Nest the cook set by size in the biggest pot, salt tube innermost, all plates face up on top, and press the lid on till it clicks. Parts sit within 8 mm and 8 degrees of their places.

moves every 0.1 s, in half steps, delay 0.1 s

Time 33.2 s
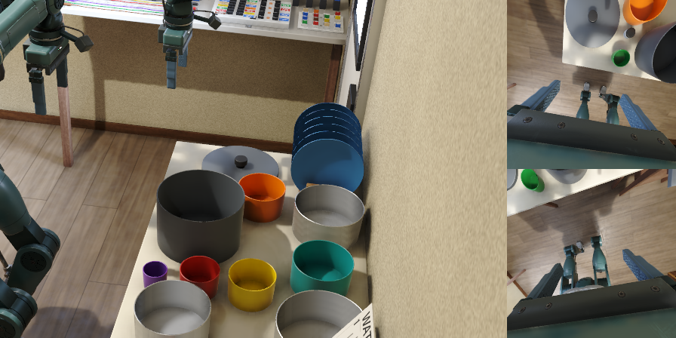C534 R413690576500600501486501401110e388649507 L471708644499600500486500401110e426658703

hold
B503499500
B512497501
B525493503
B537489505
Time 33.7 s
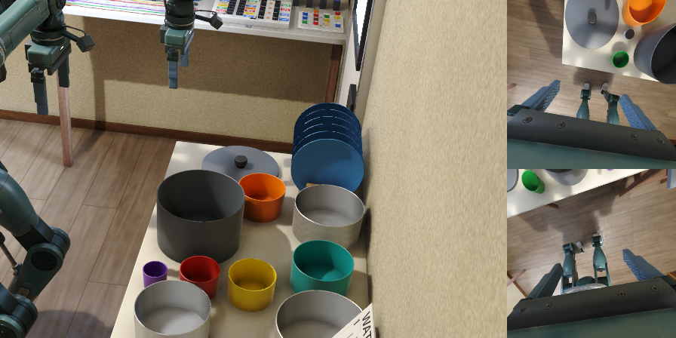C534 R415690575500600500487500401110e389649507 L473708644500600500486500401110e427658703

B547486506
B555484506
B561483507
B564482507
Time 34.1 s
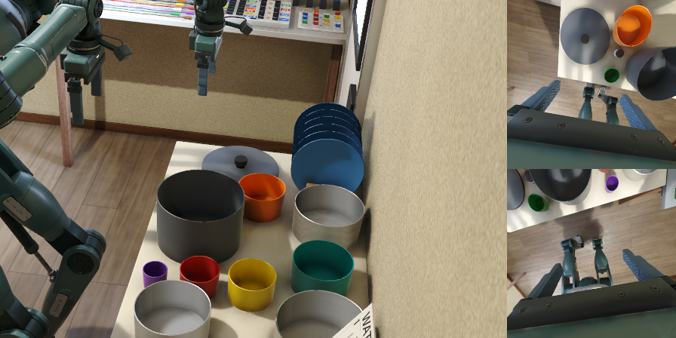C534 R439690567500600501489501401110e415649497 L496708636499600500488500401110e449658694

B565482507
B562483507
B557484507
B550486506
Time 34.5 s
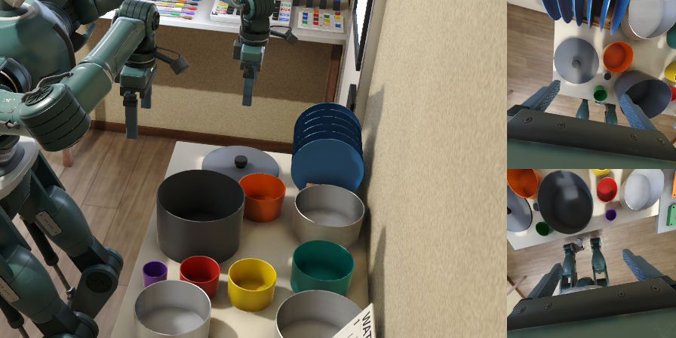C534 R462690559500600501490501400110e437649490 L518709629499600500490500400110e467658688

B541489505
B529492503
B517495502
hold
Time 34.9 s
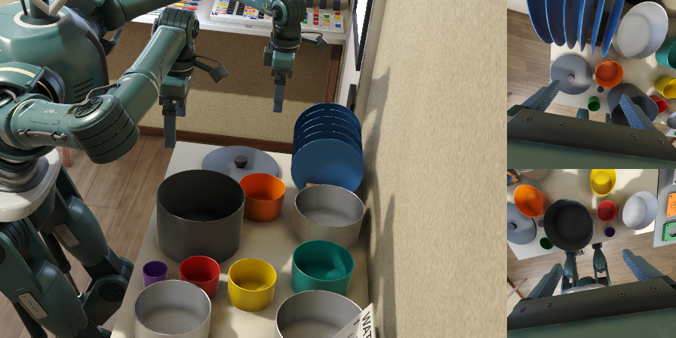C534 R479690554499600501492501400110e457649484 L534709625499600500491500400110e484658682

hold
hold
hold
hold
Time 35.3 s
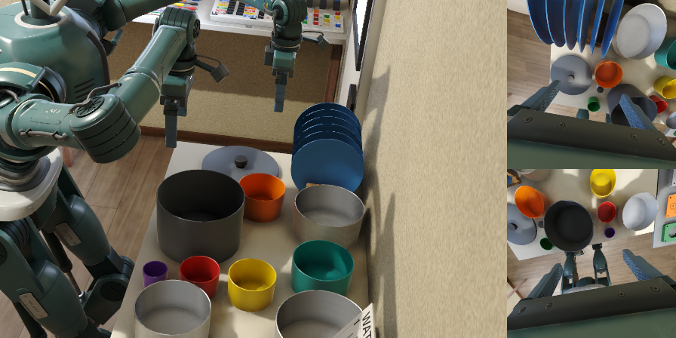C534 R478690554500600501492501400110e457649484 L533708625499600500491500400110e484658682

hold
hold
R519514477500512500460
R540530452500524500460
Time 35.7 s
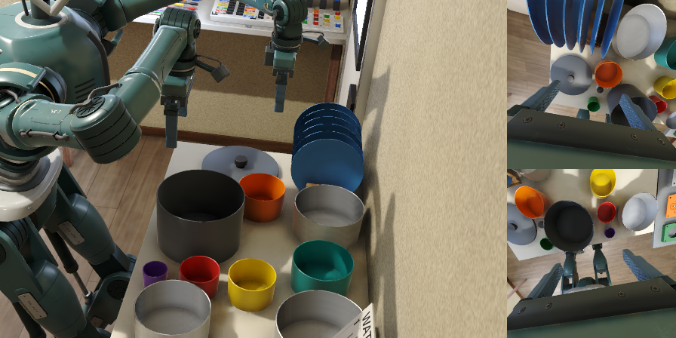C534 R480691553500600500489500401109e456650483 L533708625499600500491500400110e484658682

R555542433500534500460
R560546427500536500460
R564546425500538500460
R564548425498538500460
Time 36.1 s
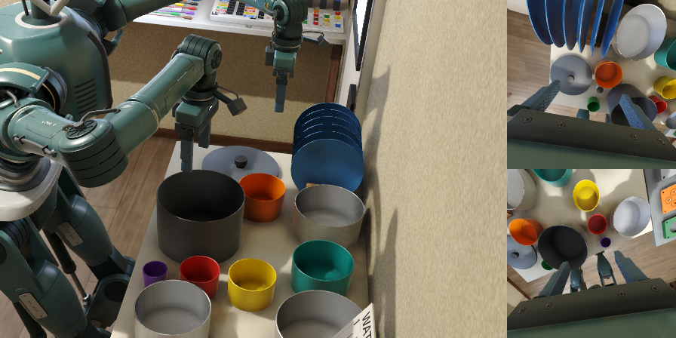C534 R492700538499600501464501407073e452658476 L533708625499600500491500400110e484658682

R564548425498538498460e483522481
R562548425500538498460
R562544423500538498500
R564546425498538500500
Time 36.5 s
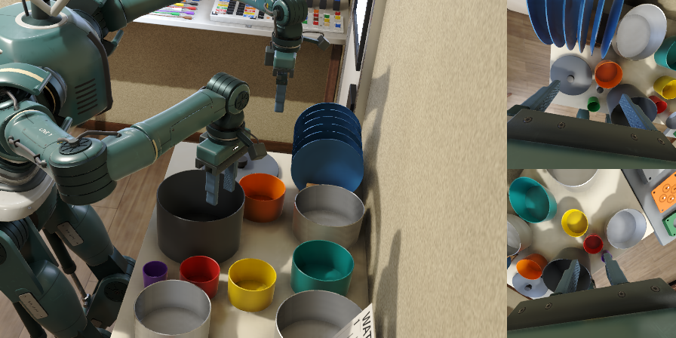C534 R505710522500600501440501420037e450663473 L533708625499600500492500400110e484658682

R564550425498538500500
R562552429500538498500
R560556429500538498500
R560558431498538498500
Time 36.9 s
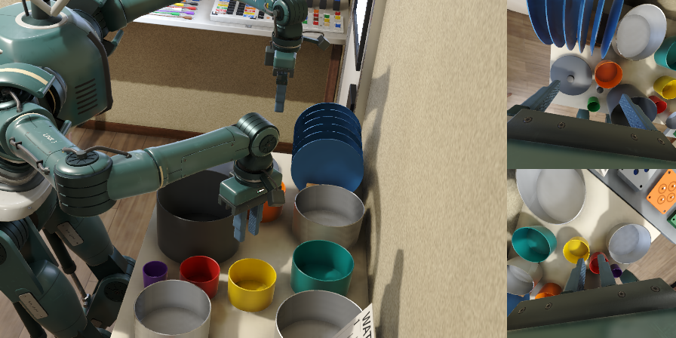C534 R518721507500600501420500440024e451668473 L533708625499600500491500400110e484658682

R559564433498538500500
R555570439500538500500
R549580445500538498500e529524520
R542584454500536498500e525528521
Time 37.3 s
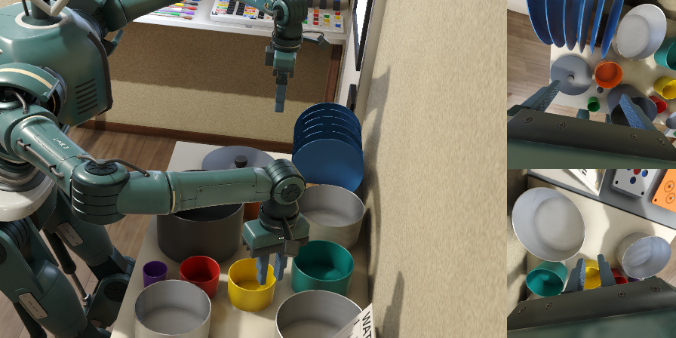C534 R529736493499600501407499464024e457673477 L533708625499600500491500400110e484658682

R528582470498532498500
R515572485500526498500
R508544498500516498500
hold
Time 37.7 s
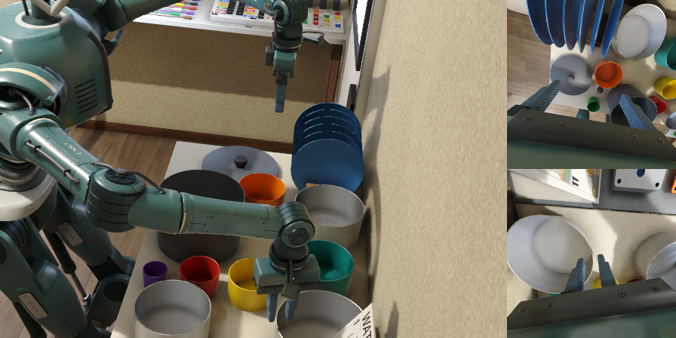C534 R533750488500600500402500482024e461680479 L533708625499600500491500400110e484658682

hold
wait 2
R500500500
R500510498
R498528494
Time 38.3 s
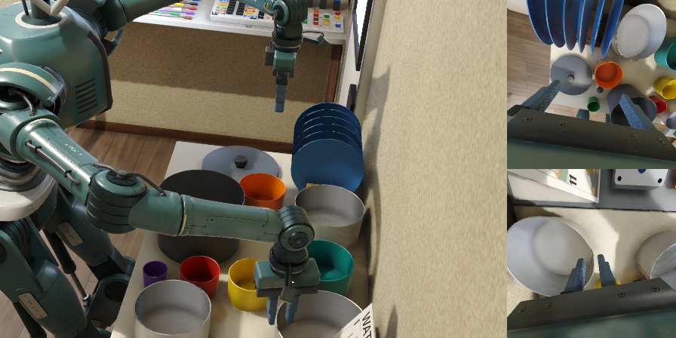C534 R533750489500600500402500483024e461680480 L533708625499600500491500400110e484658682

R498542494
R500540496
R500528500500500500476
R500514500
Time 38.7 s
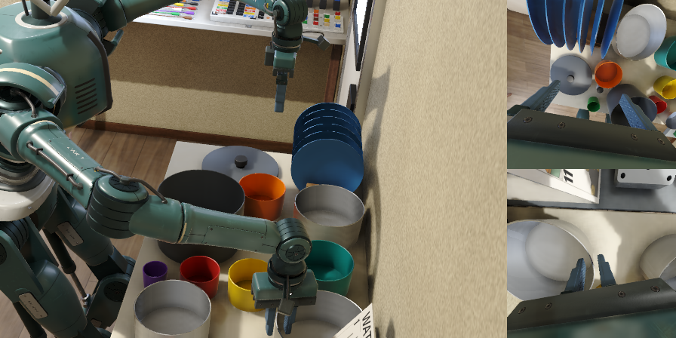C534 R533757488500600500402500483024e461683480 L533708625499600500491500400110e484658682

R500506500
hold
hold
R498500500
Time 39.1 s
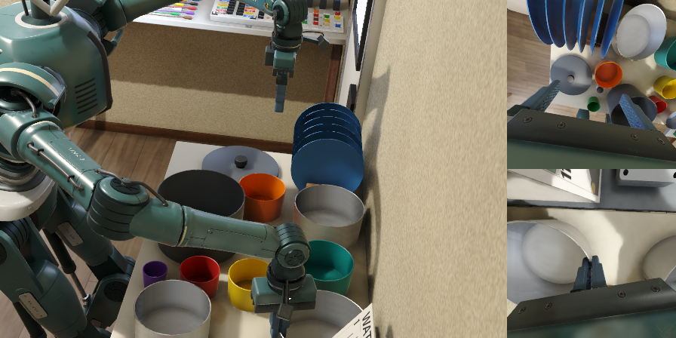C534 R533758487501600500401501483004e461684480 L533708625499600500491500400110e484658682

R498488500
R498466502
R498438506500496502500
R495412514500488498500
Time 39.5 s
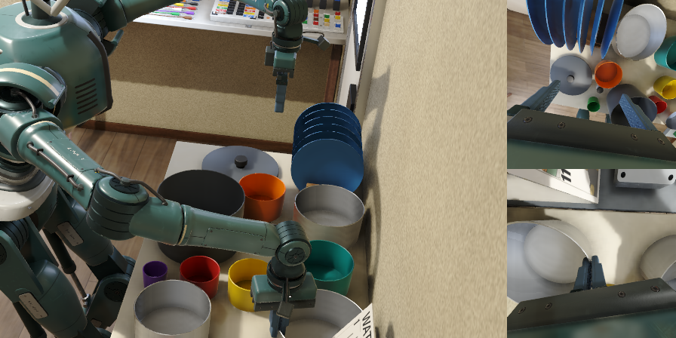C534 R532754488499600500402499482004e461681480 L533709625499600500491500400110e484658682

R485398525500478496500
R476398537502470498500
R466406548502464498500
R461414558502460498500
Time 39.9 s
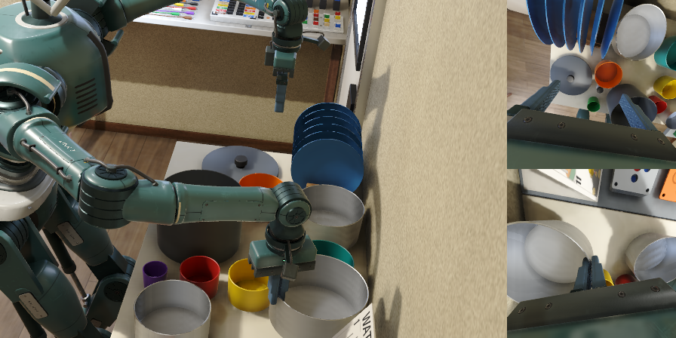C534 R528735494499600500406499466004e456673476 L533708625499600500491500400110e484658682

R455422566502460498500
R452430573502462500500e481470491
R450438577502462500500e486470495 L488500493500500500460
R448442579502460498500e490472499 L467498476500500500460
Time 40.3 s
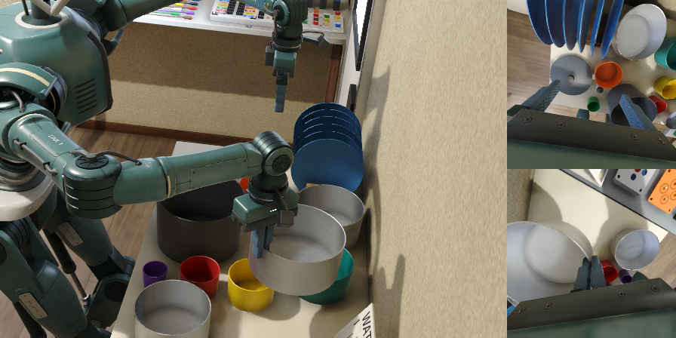C534 R519720507500600500420500440004e453666474 L533708625499600500492500400110e484658682

R444448581502460498500e494478500 L446496461500500500460
R442452583504462500500e498478504 L433494451500500500460
R442458585504462500500 L427494448500500500460
R443466587504460498500 L425496446500500500460
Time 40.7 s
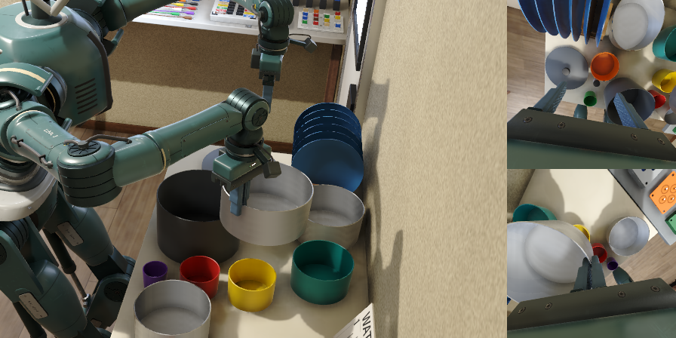C534 R507709524500600500440500420004e452661475 L522708617499600500492500400079e484656681

R441480589502460498500 L425496446500500500460
R439496589502462500500 L425496446500500500460
R444524581502462500500 L425500448500500500466
R454554569504460500500 L427506448e506484470
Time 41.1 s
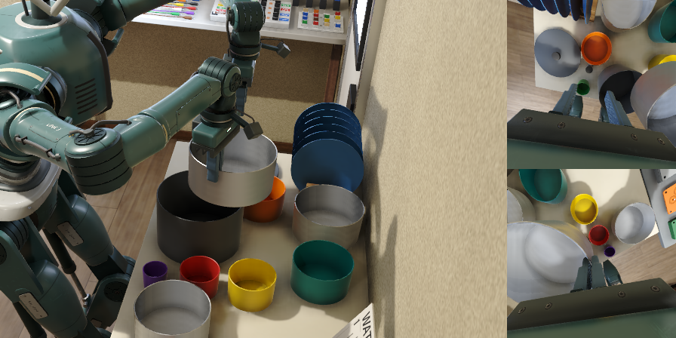C534 R495707542501600500465500406004e457660480 L506707605500600500492500400043e485654676

R468574546504464502500 L437516453e506488470
R483576525504468502500 L454528466
R493558510504478500500e506522502 L471530481
R498528504 L488516493
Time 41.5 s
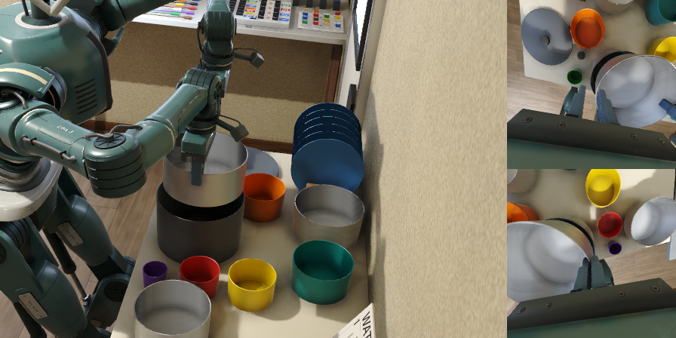C534 R489721551500600501489501401004e461665482 L494711597500600501492501400022e487653671

hold
hold
hold
R504498500504500500500 L502500500
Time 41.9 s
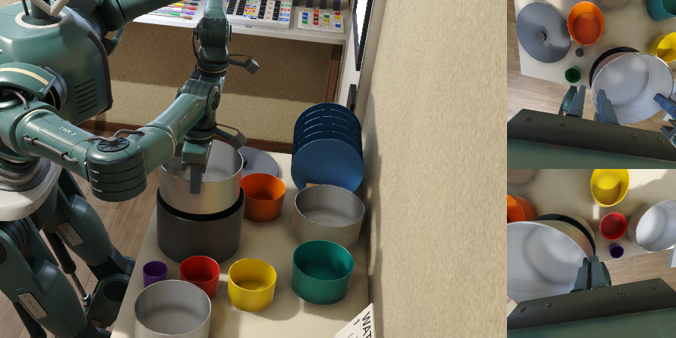C534 R489724551500600502491502400004e461665481 L493712596500600500492500400022e487653671

R508502500 L502504500
R506506500504500500500 L502518500
R502512500 L500536500
R500522500 L498552500
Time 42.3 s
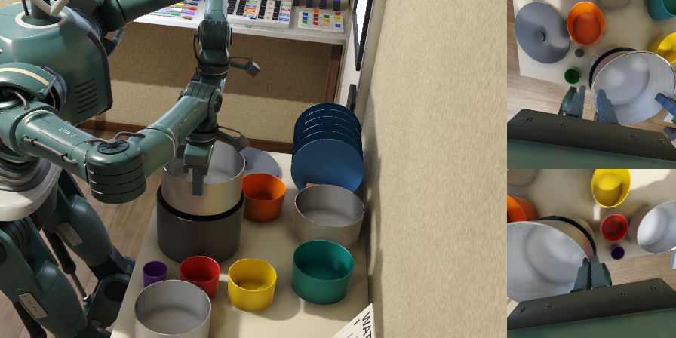C534 R490725551500600503491503400004e461667481 L494715596500600500492500400022e488655671

R500532500 L498562498
R500536502 L500566500
R500536502 L500564500
R498534502 L500564500
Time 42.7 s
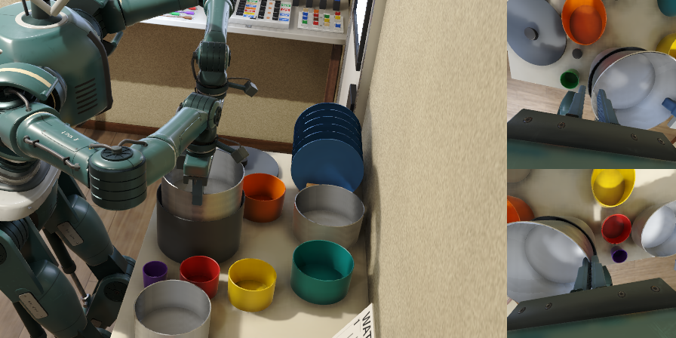C534 R491733551500600503491503400004e462670481 L494729596500600500492500400022e490661670

R498534500 L500562500
R500532500 L500556500
R500530500504500500500 L500548502e504518498
R500518494 L501530512
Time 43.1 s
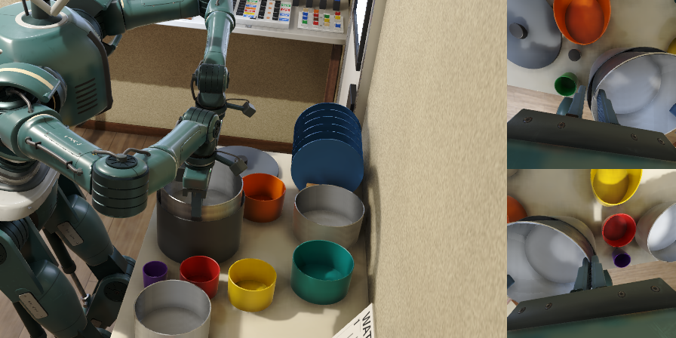C534 R491739551500600503491503400004e462673481 L493739596499600500492500400022e491667669

R497504488 L501512522
R497496486 L501500520
R499498482498500500518 L501502518502500500500
R499500476
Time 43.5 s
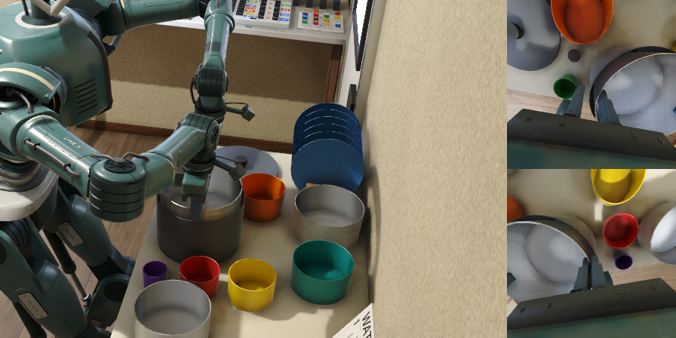C534 R490741550501600504492504400012e461674480 L493742598500600498490498400024e490668672

R499500476
R499502484 L503502510
R499506486 L503508512
R499518488 L503520514
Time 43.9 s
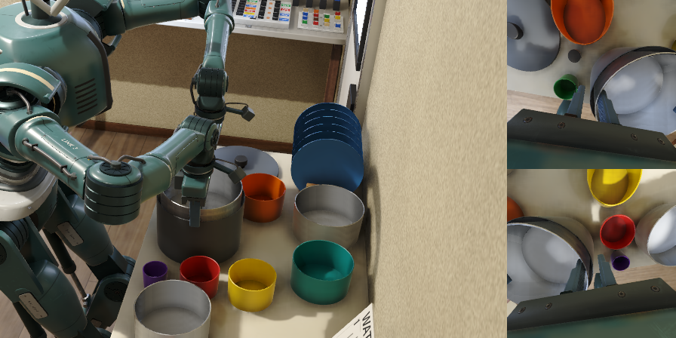C534 R490741548501600505492505400025e460675479 L493743598500600498490498401025e490668672

R497530488 L503532514
R497538488 L501538514
R499538488 L503540512
R499538488e502508500 L503538512
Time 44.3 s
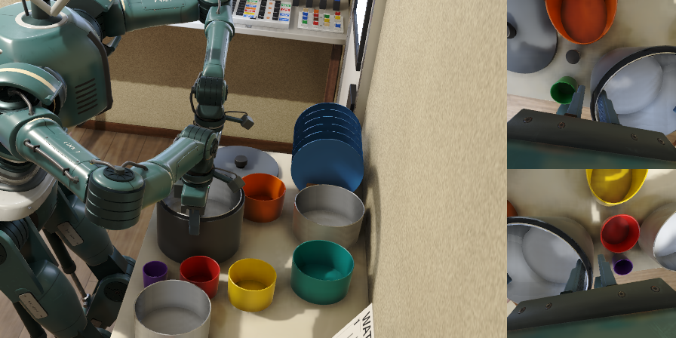C534 R490748548501600505492505400024e460678479 L493749598500600498490498401025e491672671

R499538488 L503538514
R497536488 L501538514
R497536488 L503538512
R499526488 L503528512
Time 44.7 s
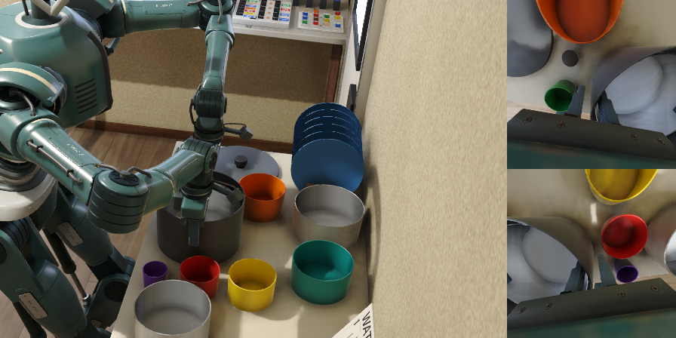C534 R490756548501600505492505400024e461681480 L493757598500600498490498401025e492677670

R499516488 L503516514
L503508514
hold
L503502512
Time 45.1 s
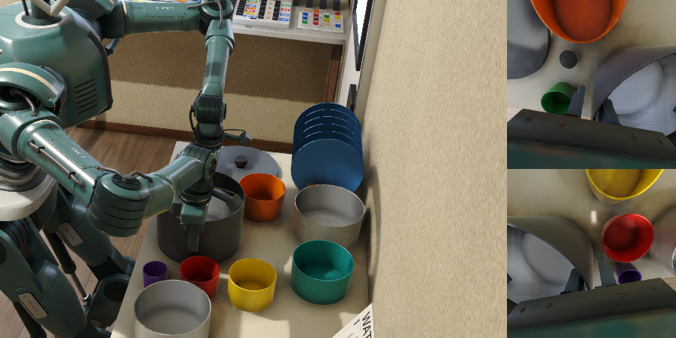C534 R490758549501600505492505400024e462682481 L493759598500600498490498401025e492678670

hold
R499500488498502500512 L503500512506498500511
R500498492 L502500508
R500494502498500500500 L502496498
R500482506 L500482494
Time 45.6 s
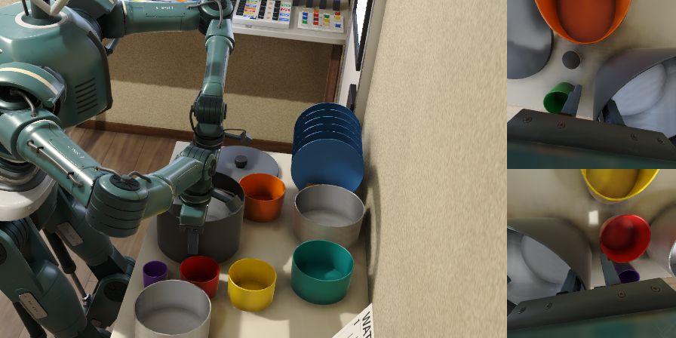C534 R490758547501600504491504400036e461682480 L493759599500600500491500400036e492677669

R500468502 L500464496
R500442500 L500440498
R500420498 L504422500500498500500e494454508
R500404496 L520414499500486500500e493450510
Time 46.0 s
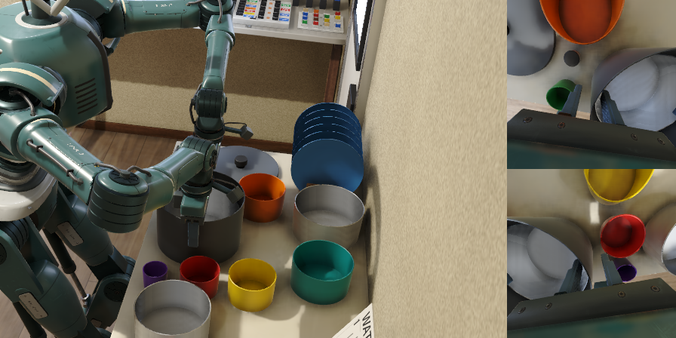C534 R490749548501600503491503400036e461677479 L493750598500600500491500400036e491671670

R499398490498500502500 L536418498500474500500e492456506
R499394482496500502500 L552428495500466500500e494466502
R499396474496502500490 L564436495500462500488e498474492
R496404468496500500500 L570444496500462500500e499480488
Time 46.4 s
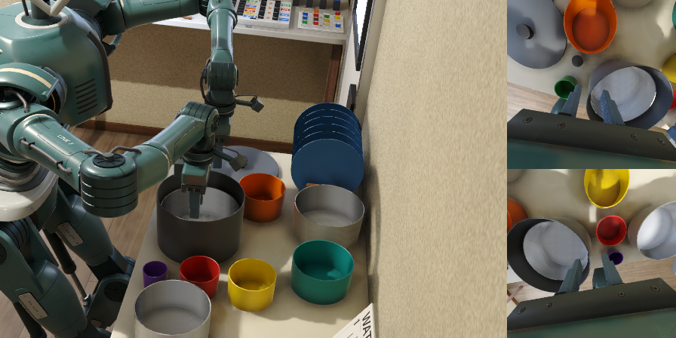C534 R490730546500600502492502400036e458669478 L500736598500600500507500400036e490665671

R494414464496500502500 L574448496500462500500e501480480
R496436468 L576452496500462500500
R497460474 L578456494500462500500
R499482486 L580464494500462500500
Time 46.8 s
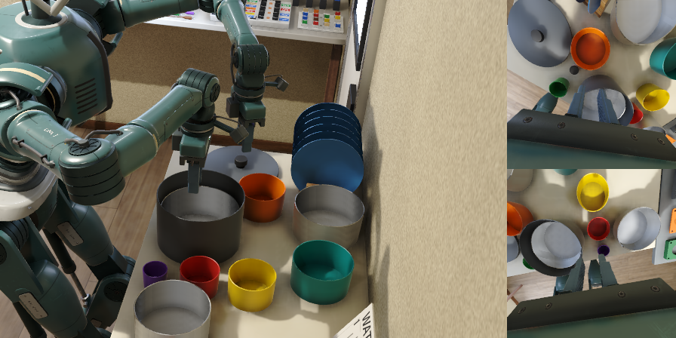C534 R489711539500600500492500400026e451662474 L517723597499600500537500407024e490660665

L584476494500462498500
L586496495500462498500
L584518496500462498500
L574542496500462498500
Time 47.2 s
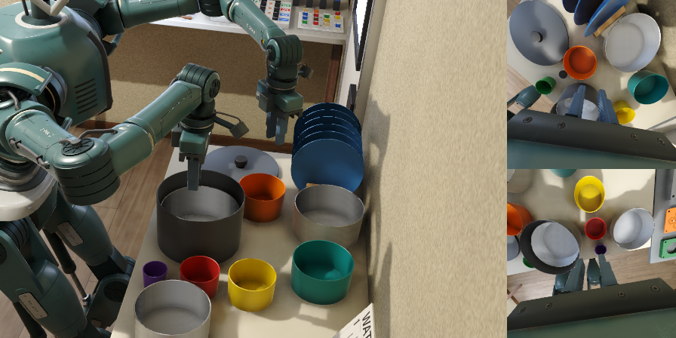C534 R489710538500600500492500400026e451662474 L535720596499600500561501421024e492662656

L558562495500462498500
L542580498500462500500
L530588498500464498500
L518588499500464498500
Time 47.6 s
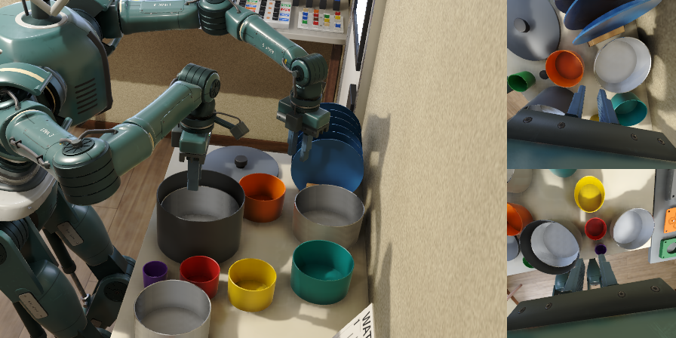C534 R489710538500600500492500400026e451662474 L546733595499600500581501441024e494671648

L510586497498464498500
L506576500498468498500
L504560500500474500500
L502534500500486500500
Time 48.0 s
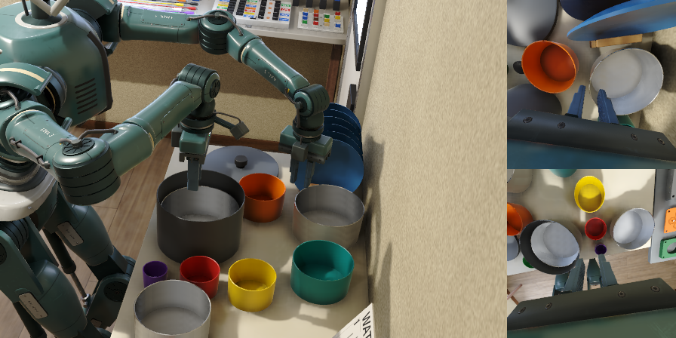C534 R489710538500600500492500400026e451662474 L548750595500600500592500462024e494680645

hold
hold
hold
L496518502
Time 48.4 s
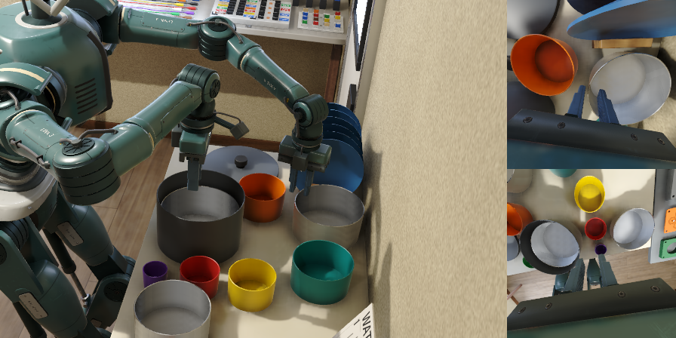C534 R489710538500600500492500400026e451662474 L548753595500600500594500465024e494681645

L494538502
L494544502
L498534500500498500476
L500520500
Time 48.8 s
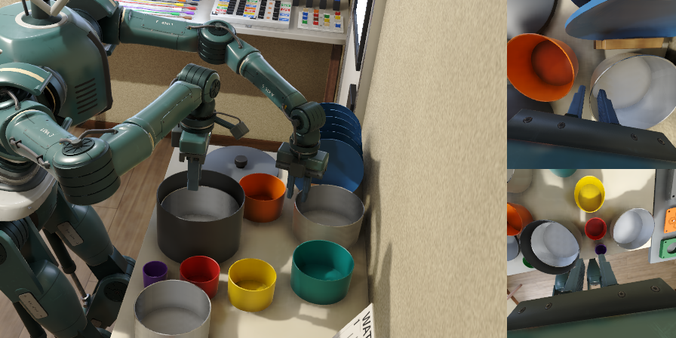C534 R489710538500600500492500400026e451662474 L547760595500600500594500466024e494685645

L500510500500500500500
hold
hold
hold
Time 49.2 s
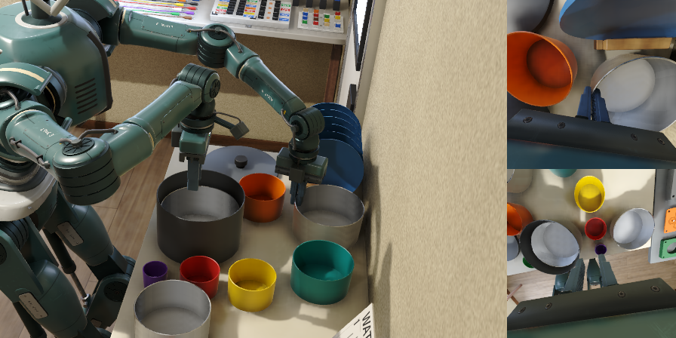C534 R489710538500600500492500400026e451662474 L547761595500600500594499466004e494685645

L498496500
L498478500
L498454498500502502500
Re500500500 L494426498500510498500e503450518
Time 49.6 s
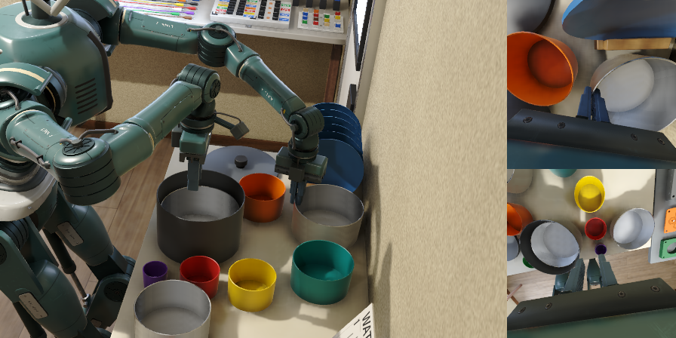C534 R489710538500600500492500400026e451662474 L546760596499600500594501466004e494685645

L484410499500520498500e501438528
L470404500500530498500
L460406500500536498500
L452410499498538498500
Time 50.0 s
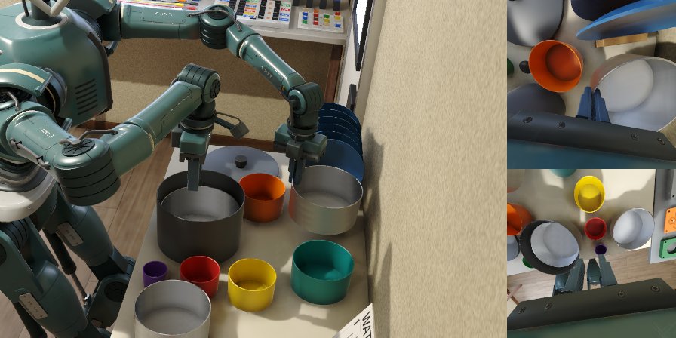C534 R489710538500600500492500400026e451662474 L542741595500600500587500451004e494671652

R498500500 L446414499498538500500
L440420497500538500500
L436422497500538498500
L432424498498540498500
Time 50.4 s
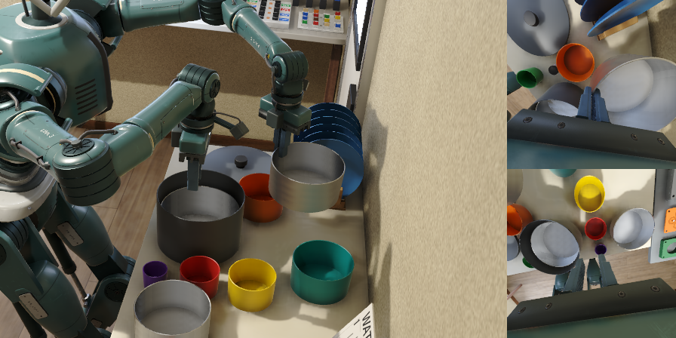C534 R488710538500600500492500400026e451662474 L531724595500600500570500429004e492661660

L430426498498540500500
L428430498498538500500
L424436496500538500500e483462523
L418448496500538500500e485468521
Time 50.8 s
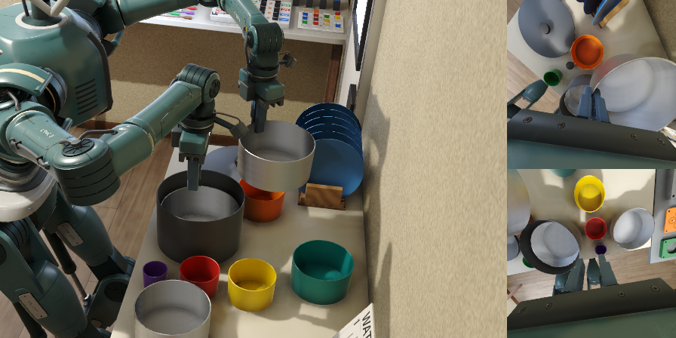C534 R488710538500600500492500400026e451662474 L516709595500600499548499412004e488653666

L414466497498538500500e487476519
L418504498498538500500
R500498504 L430544498498538500500
R504492532 L452576497498538500500
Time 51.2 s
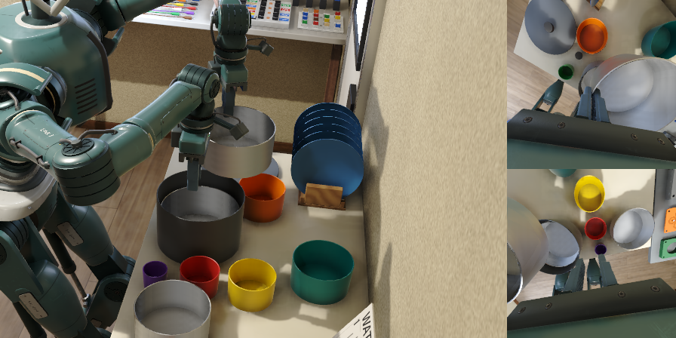C534 R488710538500600500492500400026e451662474 L501704594500600499525499403004e487650669

R507488560 L472588497498538500500
R506500568e546480546 L488582501498534500500
R503516556 L494566500498526500500
R502518532 L498538498498514500500
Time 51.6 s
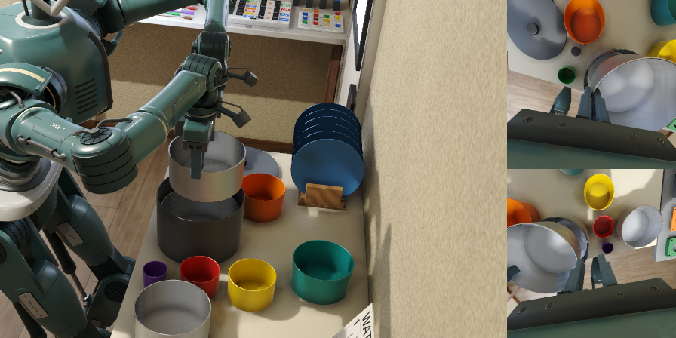C534 R490709549499600500492500400026e460659482 L493723594500600499495498400004e490660669

hold
hold
hold
L500498500498500500500
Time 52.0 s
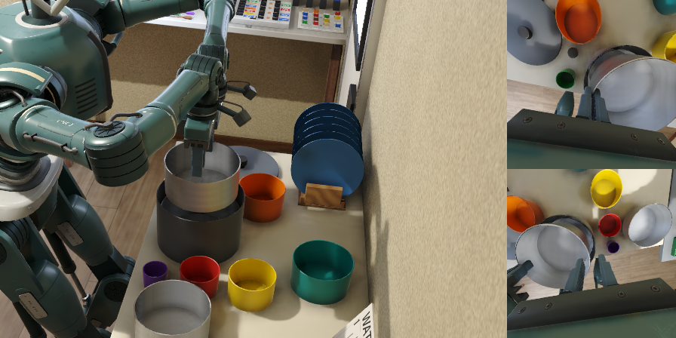C534 R490711551500600500491500400026e461659483 L493726594500600498491498400004e490662669

R500504500 L500500500
R498530500 L500514498498500502500
R498560498 L502528496496500504500
R498580498 L502542496e504518496
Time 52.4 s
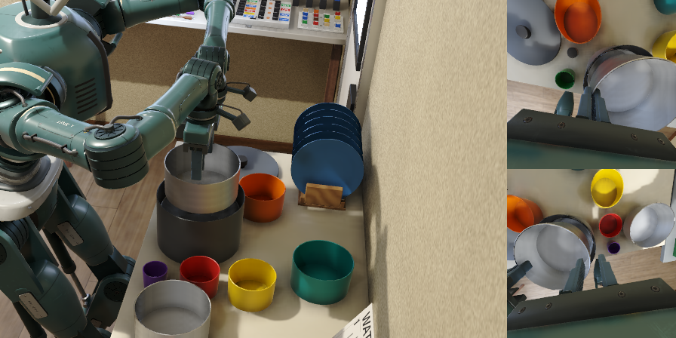C534 R490717551500600500491500400026e461662483 L493729593498600498491497400004e490664669

R500584500 L500546498
R498576500 L498542500
R498568500 L498536500
R498560500e506520504 L500530500
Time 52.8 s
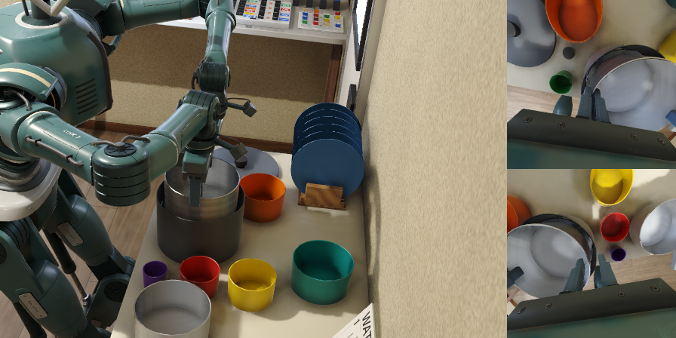C534 R490732551499600500491500400026e463668482 L493737593498600497492497400004e491666668

R500550500 L500524500
R499528488 L500512506
R499510478 L501504512
R497500482 L499498514
